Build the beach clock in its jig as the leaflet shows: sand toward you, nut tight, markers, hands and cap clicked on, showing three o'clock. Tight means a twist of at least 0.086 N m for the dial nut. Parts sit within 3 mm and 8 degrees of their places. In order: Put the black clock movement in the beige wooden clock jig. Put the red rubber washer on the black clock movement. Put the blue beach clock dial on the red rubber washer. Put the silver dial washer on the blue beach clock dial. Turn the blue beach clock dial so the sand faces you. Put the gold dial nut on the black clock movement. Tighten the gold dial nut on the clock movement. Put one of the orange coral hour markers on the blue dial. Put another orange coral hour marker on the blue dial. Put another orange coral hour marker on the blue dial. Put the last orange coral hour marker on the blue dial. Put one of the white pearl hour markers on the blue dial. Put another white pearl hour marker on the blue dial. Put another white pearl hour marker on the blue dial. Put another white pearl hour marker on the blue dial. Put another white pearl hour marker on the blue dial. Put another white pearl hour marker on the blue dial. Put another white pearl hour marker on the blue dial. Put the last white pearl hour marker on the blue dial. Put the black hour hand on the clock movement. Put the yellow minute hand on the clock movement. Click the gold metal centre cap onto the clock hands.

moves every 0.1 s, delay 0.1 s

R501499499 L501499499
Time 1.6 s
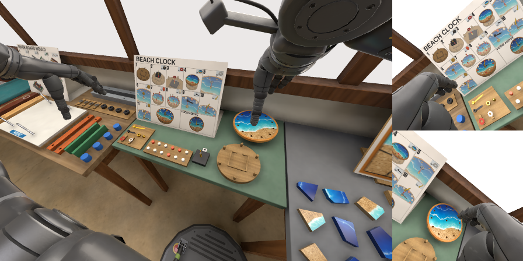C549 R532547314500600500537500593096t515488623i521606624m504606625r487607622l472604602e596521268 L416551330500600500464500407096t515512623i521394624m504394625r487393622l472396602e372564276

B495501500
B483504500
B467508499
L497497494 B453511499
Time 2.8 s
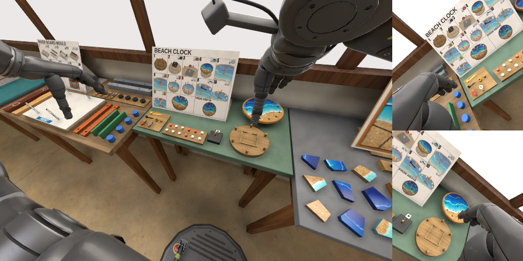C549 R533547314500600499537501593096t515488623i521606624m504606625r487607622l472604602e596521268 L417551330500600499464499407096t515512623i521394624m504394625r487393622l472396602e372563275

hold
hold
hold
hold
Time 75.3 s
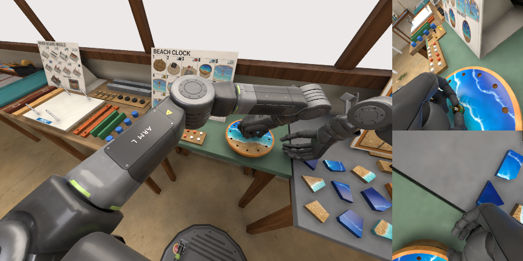C549 R576603324425555536550583476022t515529624i521565626m504565626r488565622l473567609e624562239 L546604335500600500593500464004t518467606i519440608m507456567r490458559l479460553e494544313

hold
L498499500
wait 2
L497500500500522500500t500496499i500506497e487499509
L497499501500544499500t500494498i501508496m500499498r499499498l500499499
L497499501500556499500e464494521
L498499501500557500500t501493497m500500497r500499498l500499498
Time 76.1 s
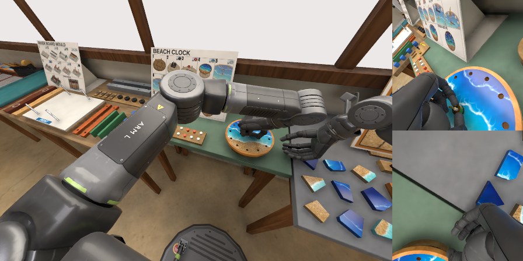C549 R576603324425555536550583476022t515529624i521565626m504565626r488565622l473567609e624562239 L545604335500600500567500425004t517468607i518441607m507455565r490458558l478459553e484542319

L499499501500557500500m500500498r500499498
L499499501500557500500
L499499501500557500500
L499499500500557500500
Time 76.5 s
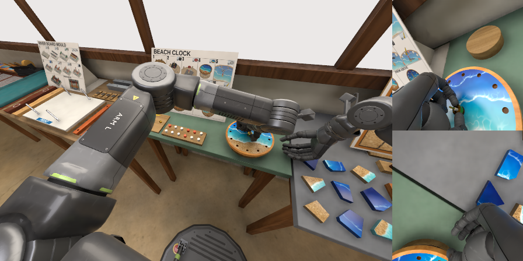C549 R576603324425556536550583476022t515529624i521565626m504565626r488565622l473567609e624562239 L546604336499600500495500400004t518467607i518441607m507455563r490457556l478458551e468540325

L499499500500557499500
L499499500500556499500e454504507
L500499500500553499500
L500499500500549500500
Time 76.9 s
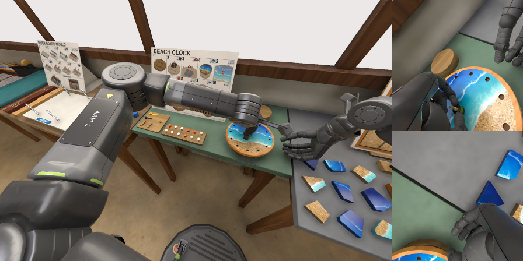C549 R576603324425556536550583476022t515529624i521565626m504565626r488565622l473567609e625562238 L546603335499600500427500431004t518467606i518440607m507455563r490457556l478458551e450540328

L500499499499546499500
L500499499499542499500
L499499499499540499500
L500499499500540500500
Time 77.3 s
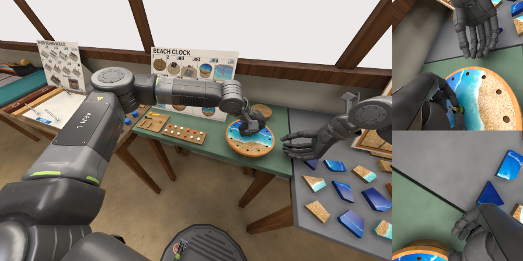C549 R576603324425556536550583476022t515529624i521565626m504565626r488565622l473567609e625562238 L546603335499600500401499484004t518467606i518440608m507455563r490457556l478458551e445544328

L500499499500541500500e511534500
L500500499499543500500
L499500499499547499500
L499500498499553500500
